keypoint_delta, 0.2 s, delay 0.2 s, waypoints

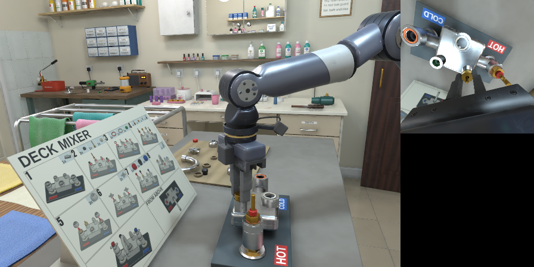R 73 306 578, 0 100 0, 42 0 -91, 25. Base. Camera 416, -1 28 96, 100 4 0

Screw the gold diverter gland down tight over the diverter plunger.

R500499500496501507503501493 B500501500
